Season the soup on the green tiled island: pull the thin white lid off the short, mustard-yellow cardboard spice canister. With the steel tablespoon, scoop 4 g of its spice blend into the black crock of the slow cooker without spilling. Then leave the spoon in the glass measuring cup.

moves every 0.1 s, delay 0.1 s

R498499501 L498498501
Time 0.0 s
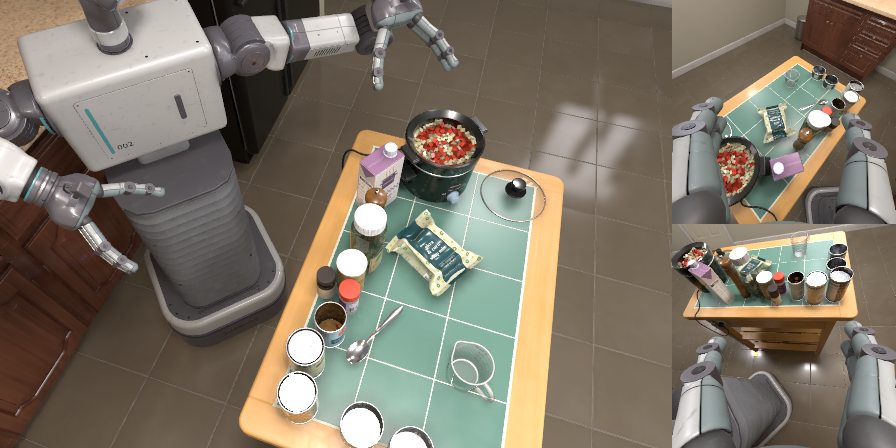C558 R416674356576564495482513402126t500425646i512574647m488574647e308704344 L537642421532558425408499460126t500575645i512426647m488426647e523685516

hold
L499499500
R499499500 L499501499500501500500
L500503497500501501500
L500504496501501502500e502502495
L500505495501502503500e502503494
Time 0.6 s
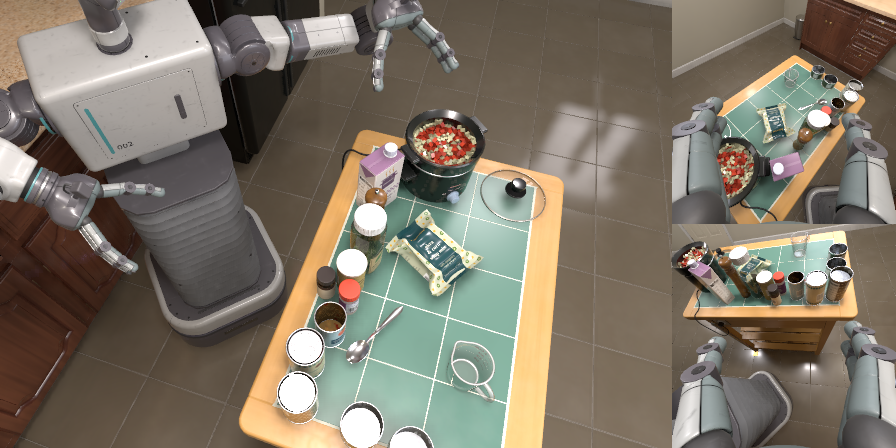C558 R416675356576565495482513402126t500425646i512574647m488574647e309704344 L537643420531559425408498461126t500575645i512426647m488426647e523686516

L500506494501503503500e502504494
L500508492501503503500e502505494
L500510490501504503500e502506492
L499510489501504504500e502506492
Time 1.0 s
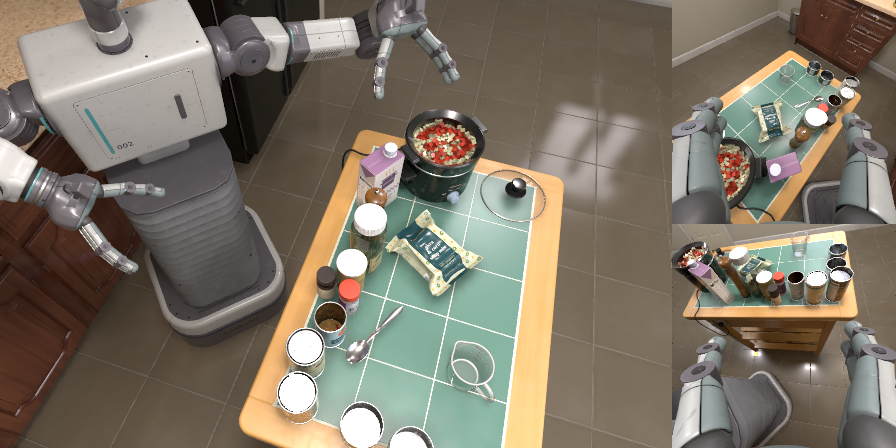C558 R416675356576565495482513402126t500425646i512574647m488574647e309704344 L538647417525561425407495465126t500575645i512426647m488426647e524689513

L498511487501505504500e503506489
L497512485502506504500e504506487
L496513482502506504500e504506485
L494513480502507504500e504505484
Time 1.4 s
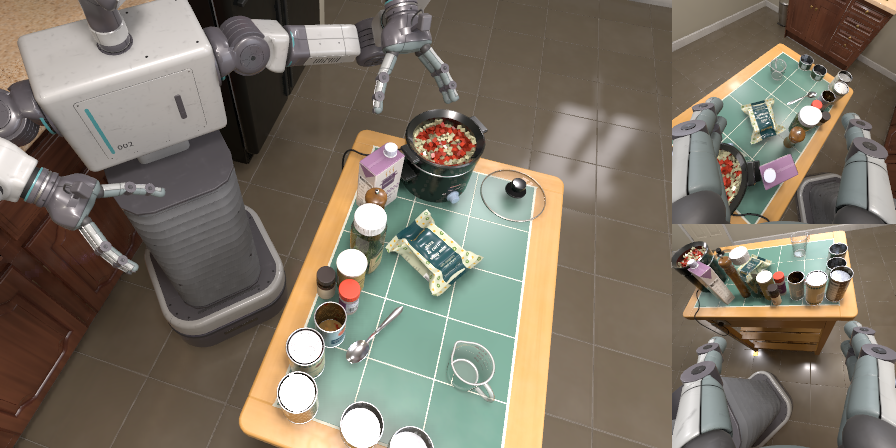C558 R416675356576565495482513402126t500425646i512574647m488574647e309704344 L538652412516564425405490471126t500575645i512426647m488426647e525691509

L491514478502508504500e504505483
L489514477503508504500e505504481
L488514475503509504500e505503479
L486513473503509503500e505502478
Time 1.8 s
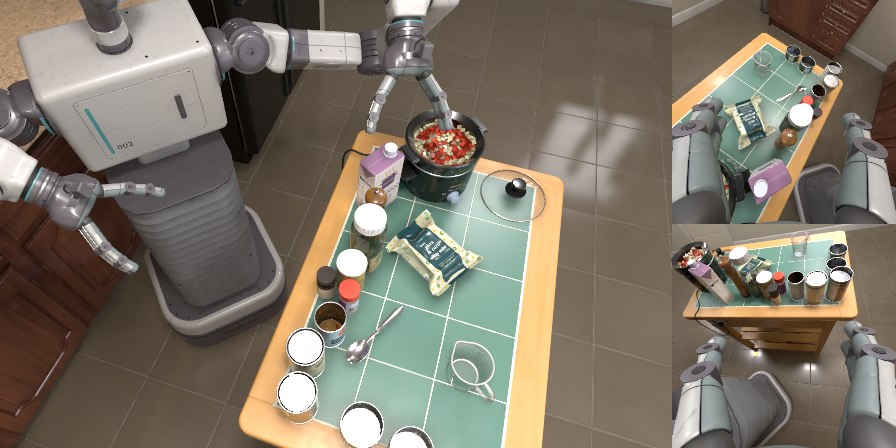C558 R416675356576565495482513402126t500425646i512574647m488574647e309704344 L534659401502568427403485483126t500575645i512426647m488426647e527693500

L483512473503510502500e505500477
L481513472504510502500e505499475
L479512471504511501500
L477511471504511500500
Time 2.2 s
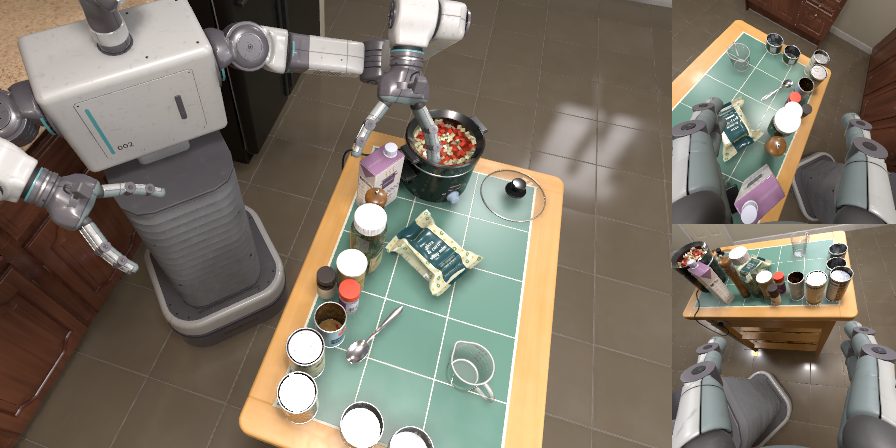C558 R416675356576565495482513402126t500425646i512574647m488574647e309704344 L528665390491571430402482494126t500575645i512426647m488426647e529693493

L475511472505511499500e504493473
L474511472506511499500e504489474
L474510474505510498500e503488475
L474510475506510497500e502487474
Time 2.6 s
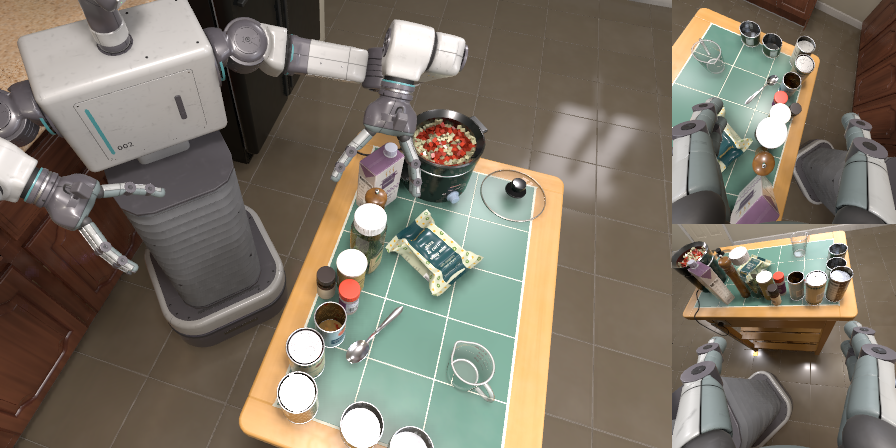C558 R416675356576565495482513402126t500425646i512574647m488574647e309704344 L517671376480577440402482510126t500575645i512426647m488426647e531689479

L476510478506510495500e502485475
L477510479506509495500e501483476
L478511481506508494500e500482476
L481508484506507494500e500480480
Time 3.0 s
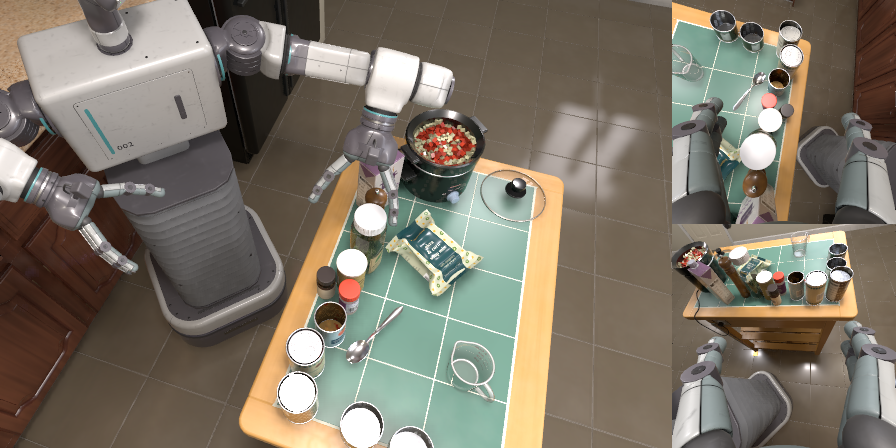C558 R416675356576565495482513402126t500425646i512574647m488574647e309704344 L509675368477583449403486521126t500575645i512426647m488426647e532684472

L484509486507507493500e499479480
L487508488507506493500e499478483
L489507490506505493500e498478485
L493508492506504492500e497479485
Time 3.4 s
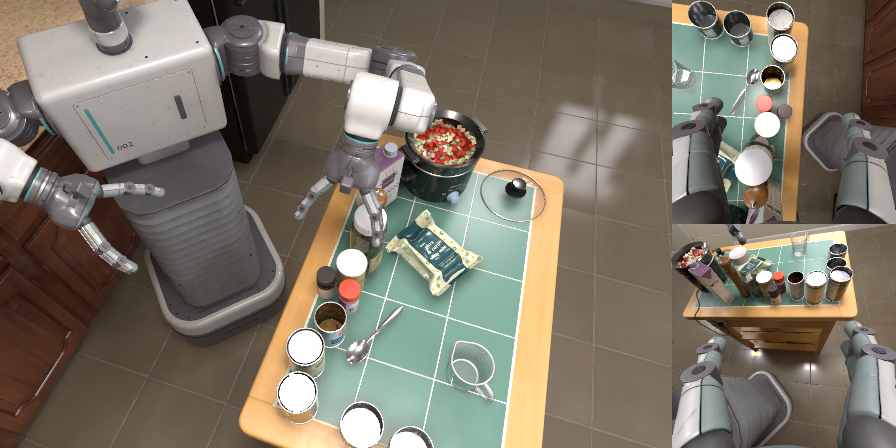C558 R416674356576564495482513402126t500425646i512574647m488574647e308704344 L502680361481590460405493530126t500575645i512426647m488426647e532674464

L496506493505504492500e497479488
L498506495505503492500e497481490
L501505496505502493500e496480490
L502504497505501493500e496481492
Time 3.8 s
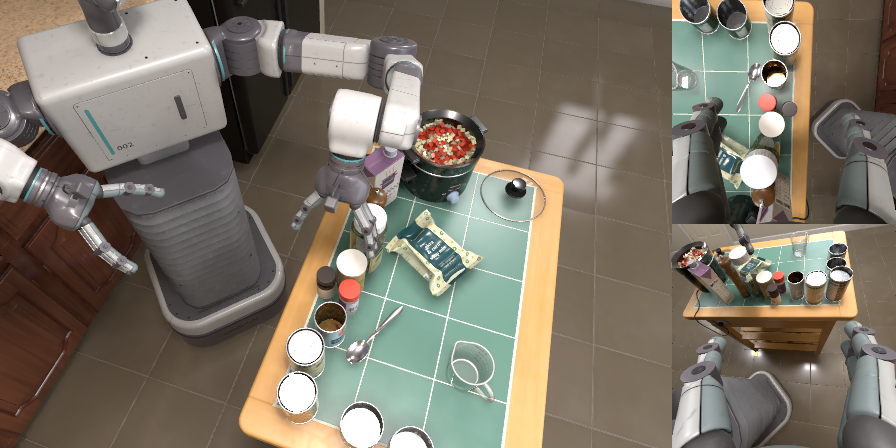C558 R416675356576564495482513402126t500425646i512574647m488574647e309704344 L501683358489594469406501535126t500575645i512426647m488426647e531666459

L503502499504501494500e496482493
L504502500504501494500e496484493
L505501500503500495500e497488495
L505501500503500495500e497490496
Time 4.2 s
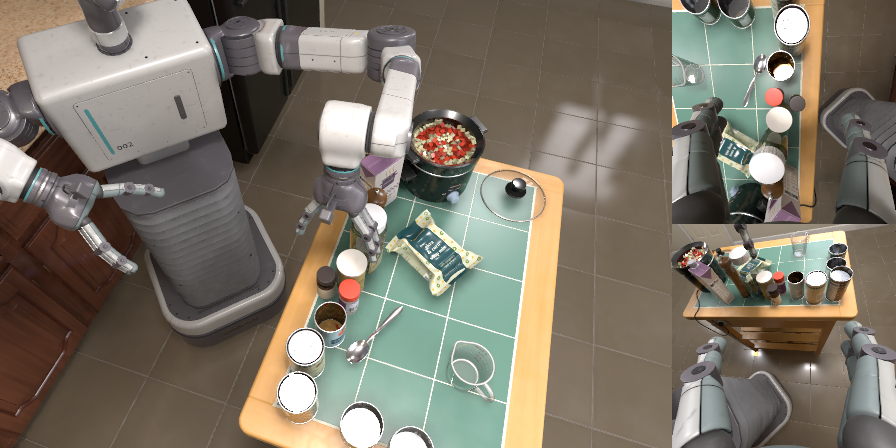C558 R416675356576564495482513402126t500425646i512574647m488574647e309704344 L503685357497597476407507537126t500575645i512426647m488426647e529658457

L504500501502500496500e497490496
L503498501501500497500e497491496
L503500502501499498500e498494497
hold
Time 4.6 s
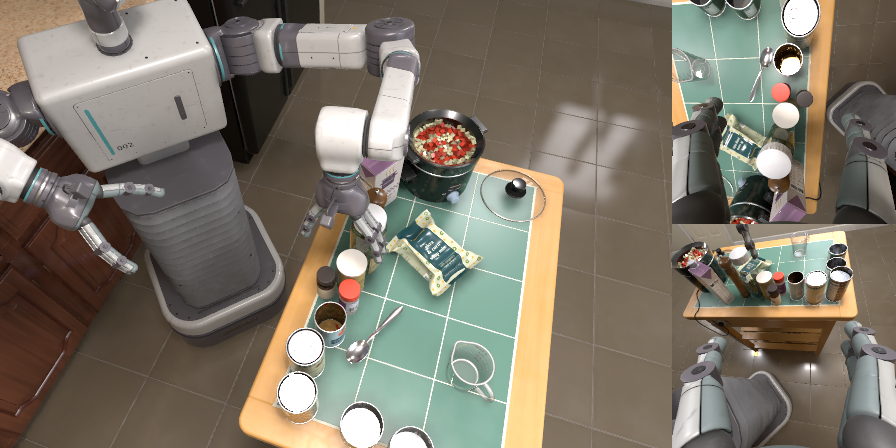C558 R416675356576564495482513402126t500425646i512574647m488574647e309704344 L505686357503598479408511537126t500575645i512426647m488426647e528654457

L500499501501500499500
hold
hold
hold
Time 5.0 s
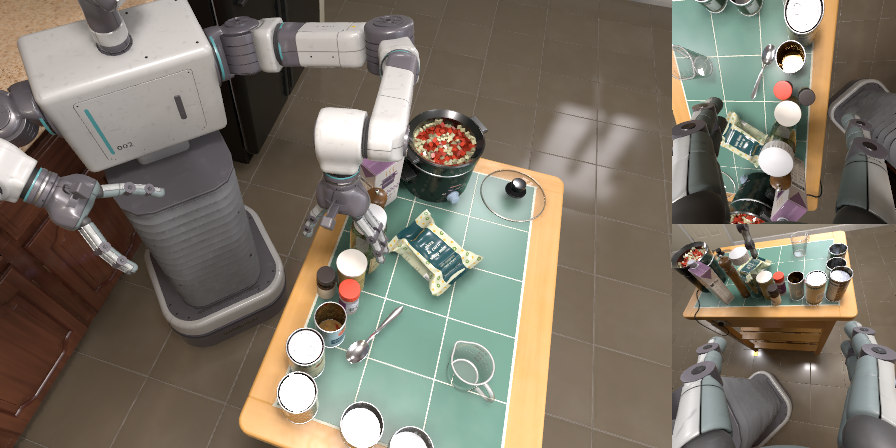C558 R416675356576564495482513402126t500425646i512574647m488574647e309704344 L505686357505598480408512537126t500575645i512426647m488426647e528652456

hold
hold
L499498502
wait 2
L499498501
hold
Lt500499500i500501500m500501500
L500504502501501500500t500493500i500507500m500507500
L501512504504503500500t500488500i500512500m500512500
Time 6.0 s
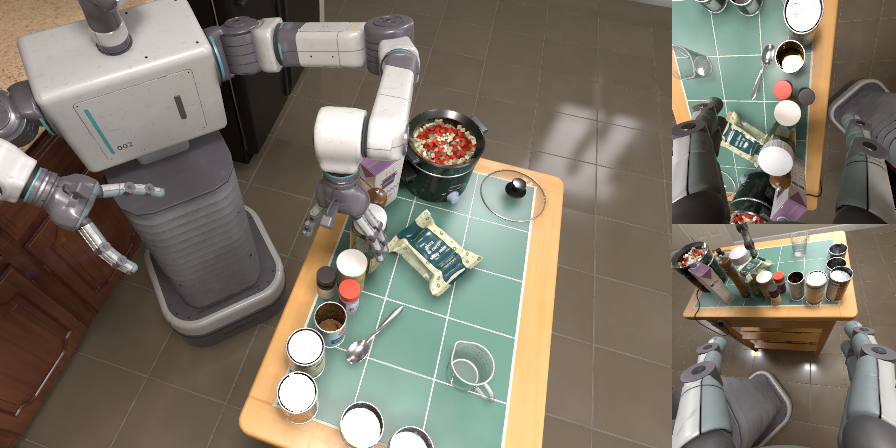C558 R416675356576564495482513402126t500425646i512574647m488574647e308704344 L505686357505598480408512537126t500574646i512427647m488427647e528653456

L503523506507506501500t500489500i500511500m500511500
L505532507510509501500t500491500i500511500m500511500
L506537508511509501500t500493500i500511500m500511500
L505537509510508501500t500495500i500510500m500510500
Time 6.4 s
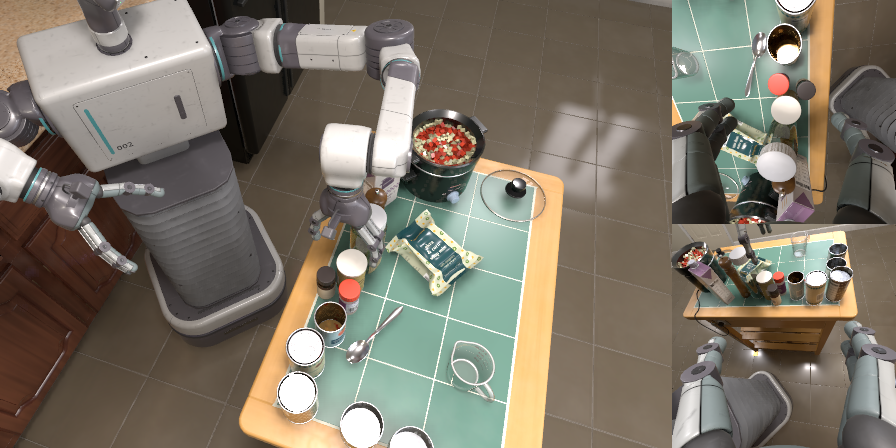C558 R416675356576564495482513402126t500425646i512574647m488574647e309704344 L507695360502599489411507545105t500562646i512440647m488440647e528656455

L505535510507506501500t500495500i500504500m500504500
L506532511503503501500t500494500i500503500m500503500
L505529511t500498500i500505500m500505500
L504527510500500500500t500504500i500500499m500500499
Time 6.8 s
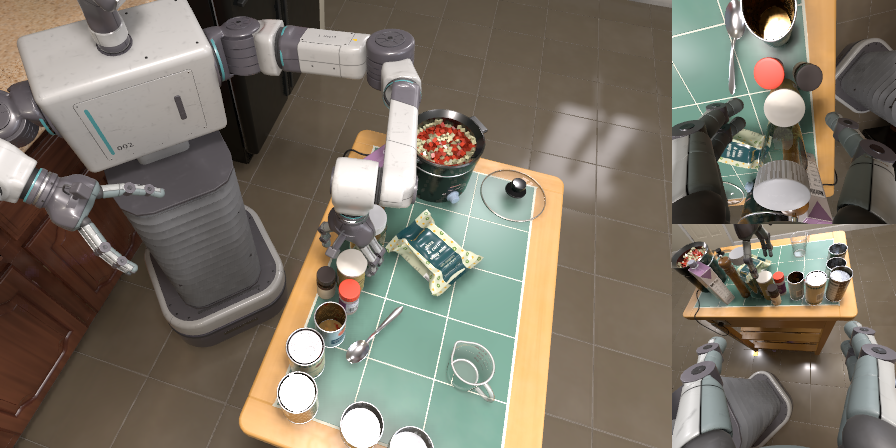C558 R416675356576564495482513402126t500425646i512574647m488574647e308704344 L509712364500600499415500553089t500554646i512448647m488448647e530662457

L502524506t500498500i500501500m500501500e501505502
L501519502t500488500i500508500m500508500
L499511501t500498499i500501500m500501500
Lt500499499i500499500m500499500
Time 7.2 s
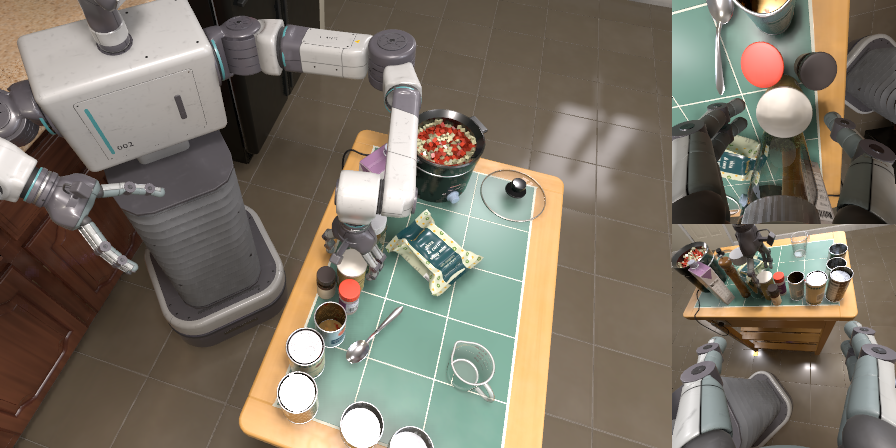C558 R416674356576564495482513402126t500425646i512574647m488574647e308704344 L511721366500600500415500553083t500552646i512451647m488451647e530664458

Li500496500m500496500
hold
Lt500499500i500501500m500501500
Lt500493500i500507500m500507500
L500499501t500488500i500512500m500512500
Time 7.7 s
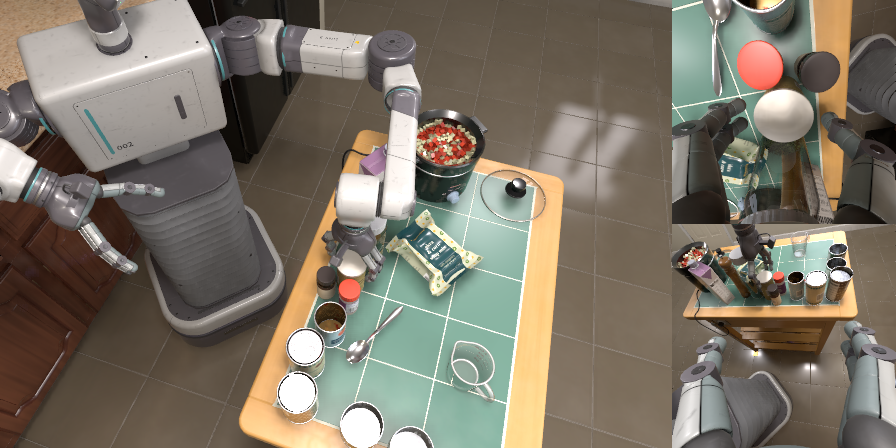C558 R416675356576564495482513402126t500425646i512574647m488574647e308704344 L510722366500600499415500553083t500551645i512451647m488451647e530665458

Lt500489500i500512500m500512500
L499499501t500493500i500512500m500512500
Lt500499500i500504500m500501500
Lt500484497i500510498m500510498
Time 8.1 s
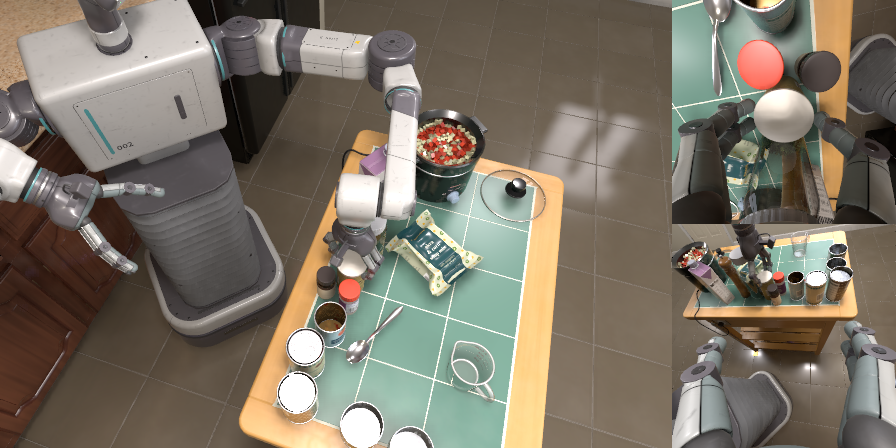C558 R416675356576564495482513402126t500425646i512574647m488574647e308704344 L510722366500600499415500553063t500542646i512462647m488462647e530665459

L499499501t500469493i500520496m500520496
Lt500461488i500527493m500528493
hold
Lt500462487i500531492m500530492
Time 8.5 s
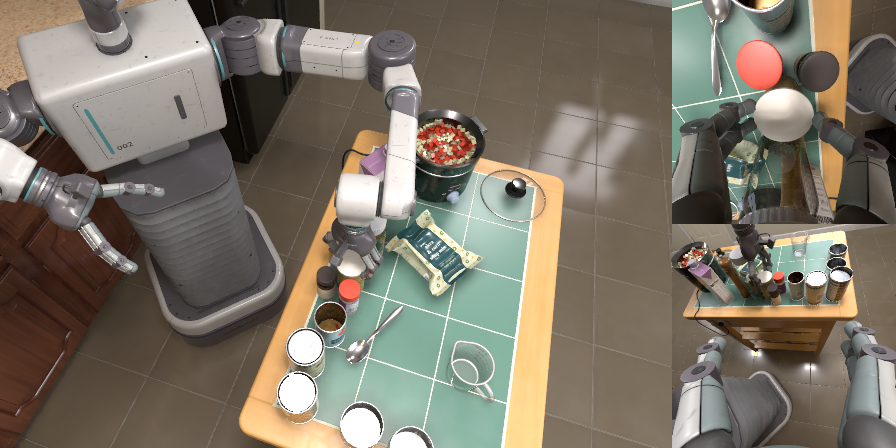C558 R416674356576564495482513402126t500425646i512574647m488574647e308704344 L510722366500600500415500553059t500538645i512463647m488463646e530665459

Lt500463488
Lm500531492
Rt500501500i500499500m500499500
R502499500499500499500t500506500i500494500m500494500 L499494500
R506500500498500499500t500512500i500488500m500488500 L499484500
R512502499497500498500t500511500i500489500m500489500 L498473500
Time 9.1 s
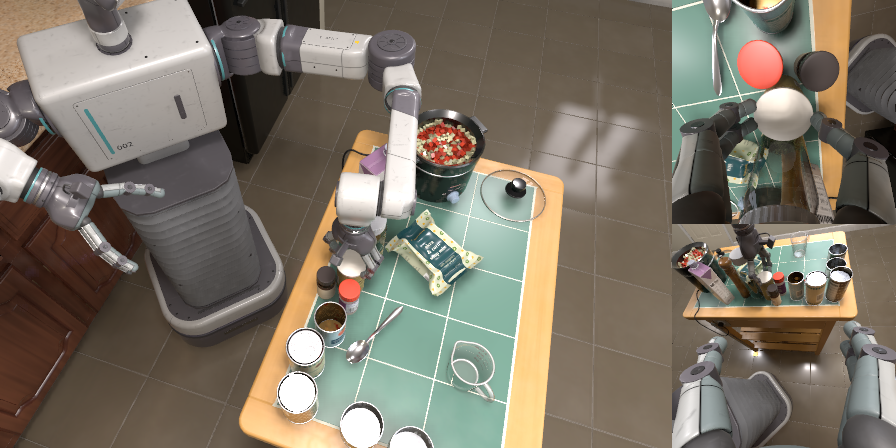C558 R417675356577564495482513402126t500427646i512571647m488571647e309704344 L510722366500600500415500553058t500538645i512463647m488463647e530664458

R518503499495500497500t500509499i500490499m500490499 L498467501
R525506497494500496500t500507500i500490500m500490500 L498463501t500468487i500528491m500528491
R530507496493500496500t500506500i500496500m500496500 L498462501t500520509i500485506m500485506
R530507495493500496500t500506500i500495500m500495500 L499463500t500524511
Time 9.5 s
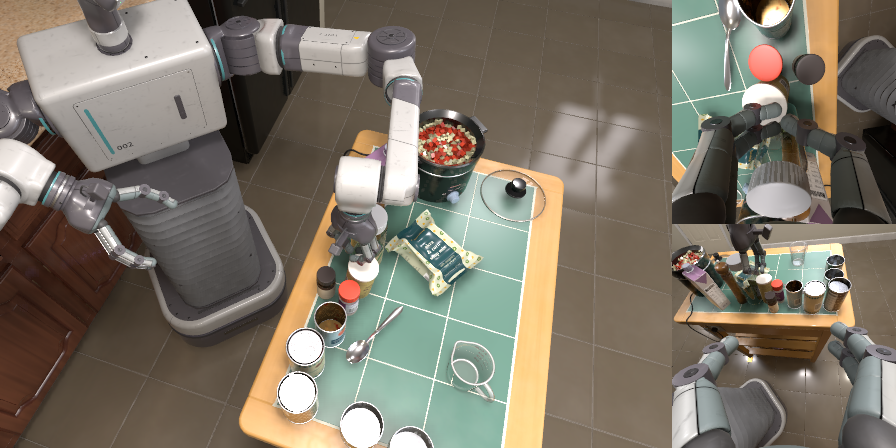C558 R424676355579561491483508402100t500440646i512557647m488557647e313705344 L510710366500600499415500553000t500503633i512492639m488492639e530661458

R518503498495500497500t500498500 L499478500t500524510i500481506m500481506
Rt500512501i500485500m500485500 L499492501
Rt500500499i500499500m500499500 Lt500504501
Rt500505500i500497500m500497500
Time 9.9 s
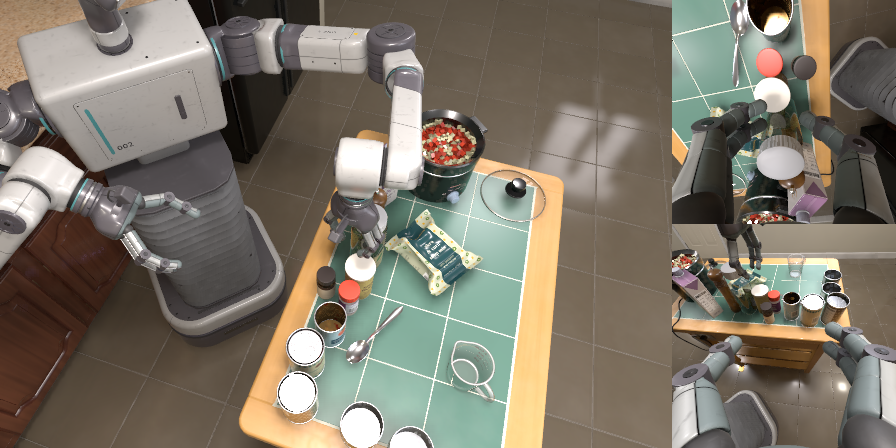C558 R433679354581557487483502401082t500448647i512547647m488547647e317707343 L510700366500600499415500553039t500528646i512472647m488472647e529658457

Rt500498499i500506500m500506500
Lt500501500
Lt500501500
L499498501
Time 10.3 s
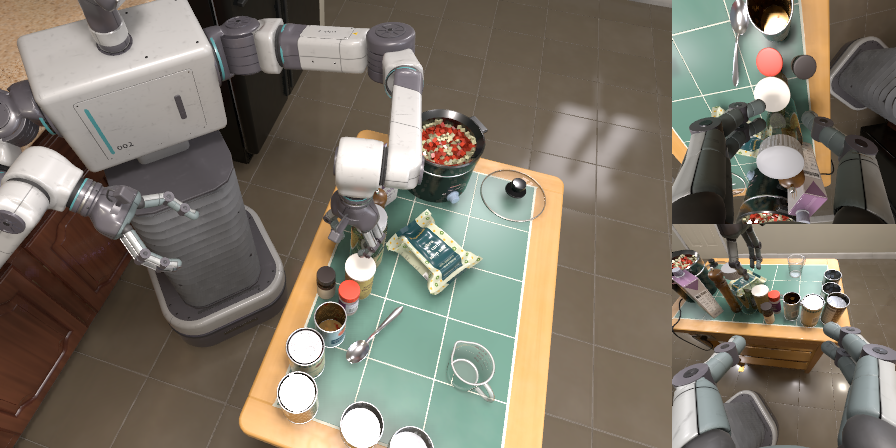C558 R433679354581557487483502401087t500447646i512552647m488552647e317707343 L510700366500600499415500553040t500529646i512472647m488472647e529658457

hold
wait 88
L501502500500499500500t500505500i500495500m500495500
L503507498500497500500t500510500i500490500m500490500
L505511497500495500500t500515500i500485500m500485500
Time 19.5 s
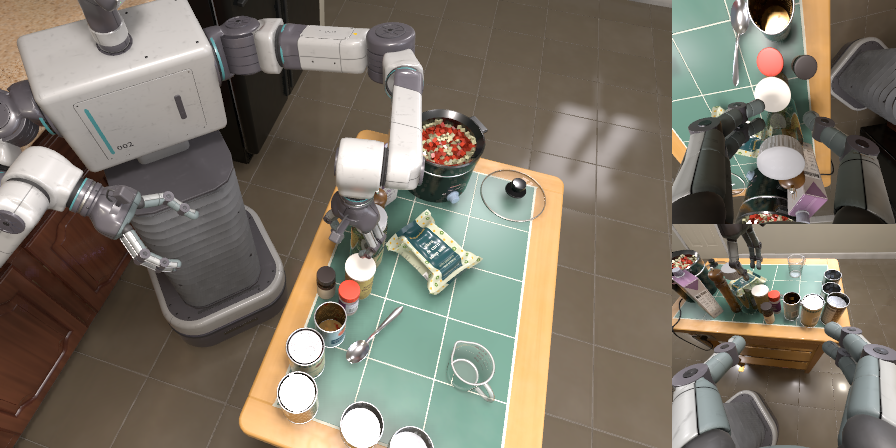C558 R433679354581557487483502401088t500447645i512552647m488552647e317707343 L511701365500600500414500552048t500534646i512468647m488468647e529658457

L506513497500494500500t500517500i500482500m500483500
L506513497500494500500i500487500m500487500
L505513497500495500500
L504514498500496500500
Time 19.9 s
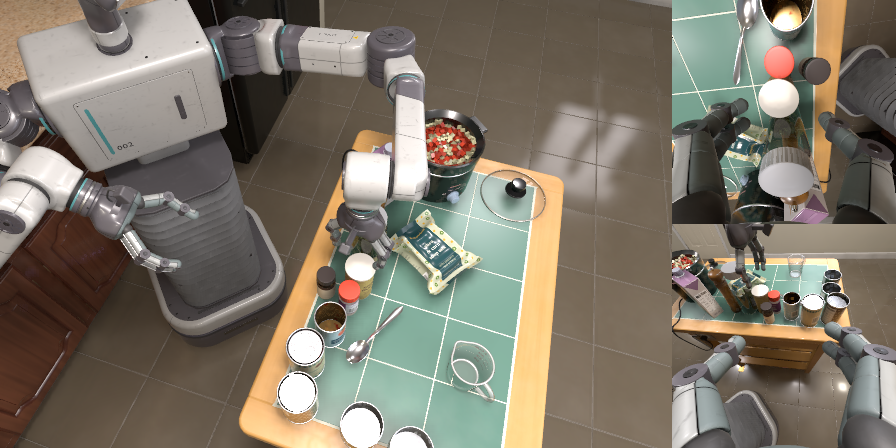C558 R433679354581557487483502401088t500447645i512552647m488552647e317707343 L513707364500600500411500545080t500549646i512452647m488452647e529660456

L503515499500497499500
L502516500500498499500
L501515501
L500514502
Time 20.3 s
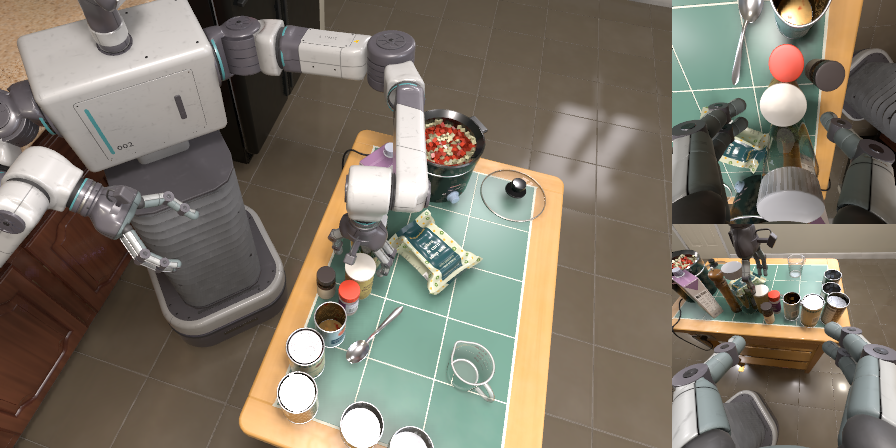C558 R433679354581557487483502401088t500447645i512552647m488552647e317707343 L515715363500600500409500542082t500550646i512451647m488451647e530663456

L500513502
L499512502
L499511501
L499510500
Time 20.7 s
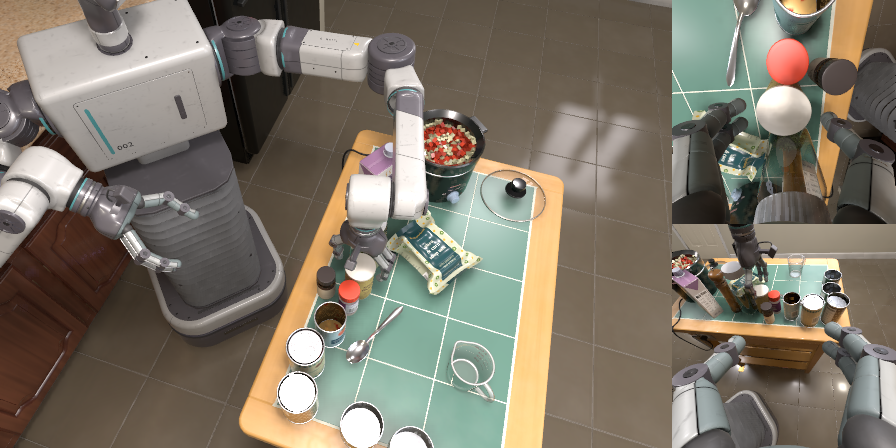C558 R433679354581557487483502401088t500447645i512552647m488552647e317707343 L515720364500600500409500542082t500550646i512451647m488451647e530665457

L499508501
L499504501
hold
hold
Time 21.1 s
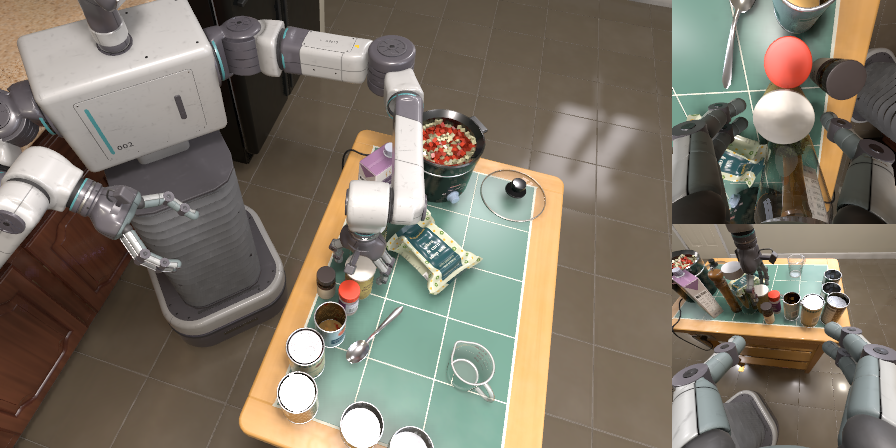C558 R433679354581557487483502401088t500447645i512552647m488552647e317707343 L515723363500600500409500542082t500550646i512451647m488451647e530666457

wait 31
Lt500496500i500502500m500503500
Lt500490500i500508500m500508500
Lt500488500i500512500m500512500
Li500512500m500512500
Lt500498500i500512500m500512500
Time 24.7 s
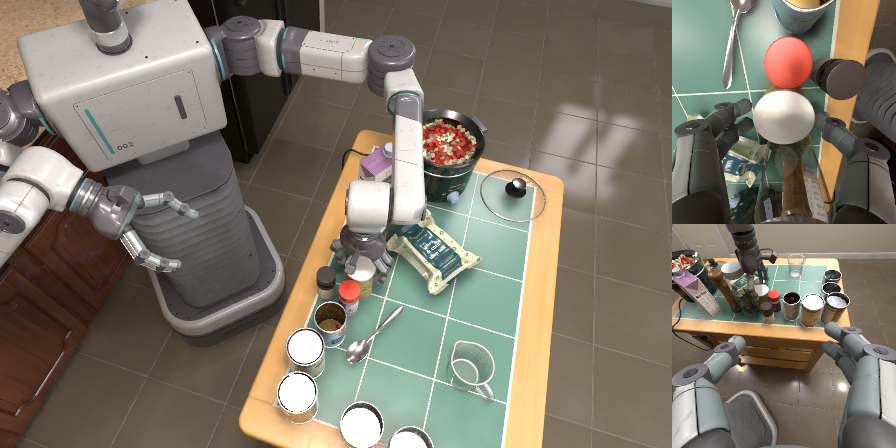C558 R433679354581557487483502401088t500447645i512552647m488552647e317707343 L515723364500600500409500542065t500541646i512459647m488459647e530666457

Li500503500m500501500
Lt500485498i500508499m500508499
Lt500469492i500517496m500518496
Lt500460487i500526493m500528493
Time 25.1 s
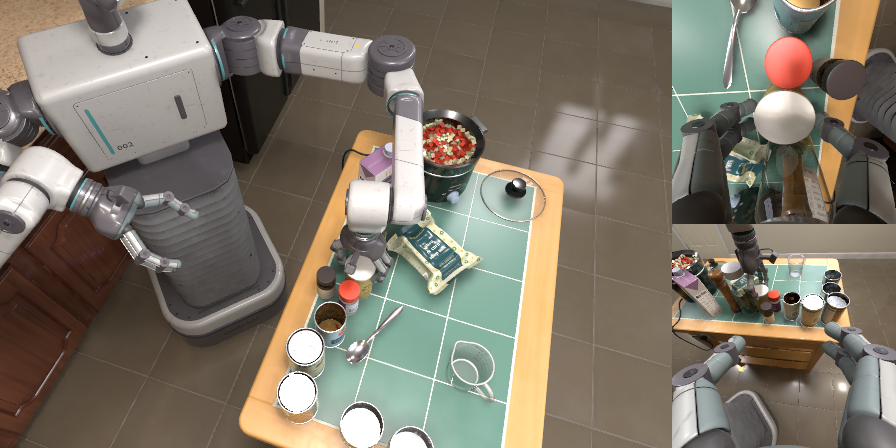C558 R433679354581557487483502401088t500447645i512552647m488552647e317707343 L515723363500600500409500542060t500540645i512463647m488461647e530666457

Lt500463488i500527493m500529493
Lt500462487i500530492m500532492
Lt500467488m500532491
Li500529492
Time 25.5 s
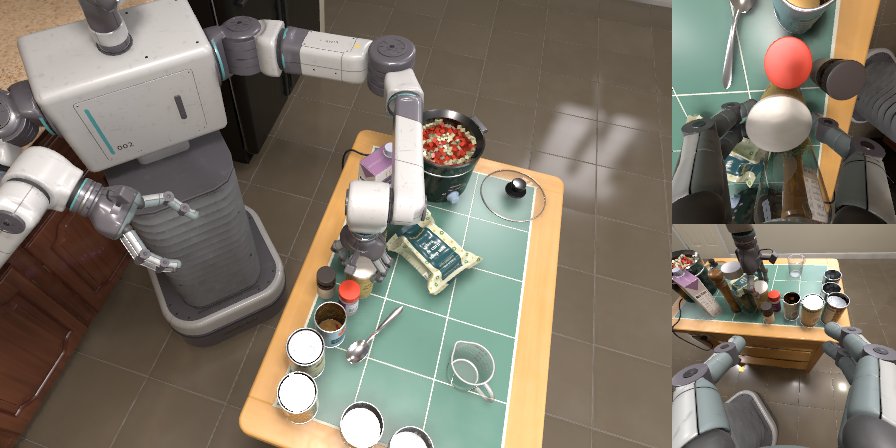C558 R433679354581557487483502401088t500447645i512552647m488552647e317707343 L515723364500600500409500542052t500533644i512465646m488463647e530666457

hold
hold
hold
hold
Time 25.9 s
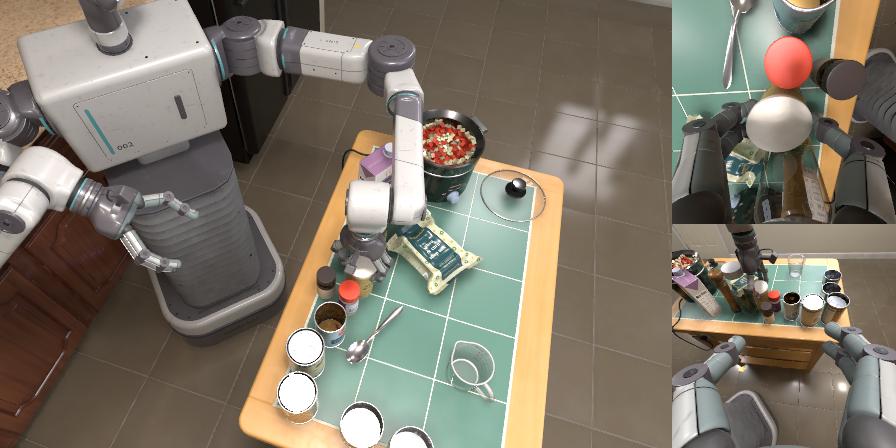C558 R433679354581557487483502401088t500447645i512552647m488552647e317707343 L515723363500600500409500542052t500534644i512465646m488463647e530666457

Lt500477493i500520495m500523495
Lt500493499i500506499m500507499
Lt500501500i500499500m500499500
L499499501t500501500i500499500m500499500
Lt500501500i500499500m500498500
Lt500501500i500498500m500498500
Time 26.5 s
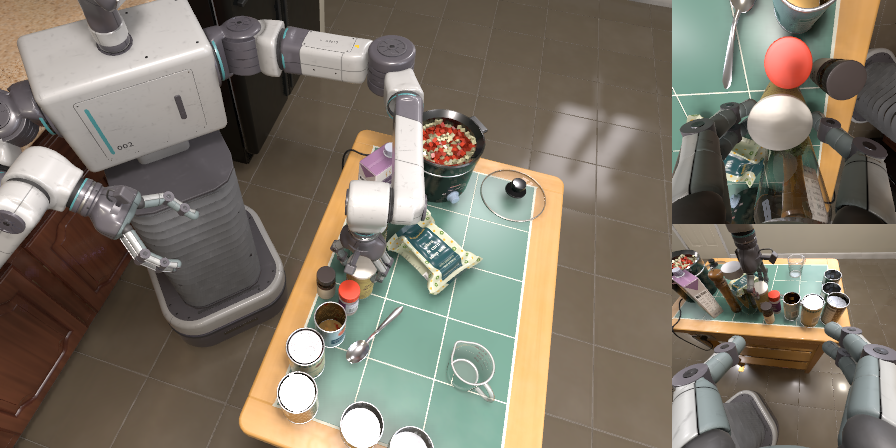C558 R433679354581557487483502401088t500447645i512552647m488552647e317707343 L515724364500600500409500542058t500537645i512463647m488460647e530666457

Lt500506500i500494500m500495500
Lt500513501i500488500m500489500
Lt500514501i500487500m500489500
Li500491500m500493500
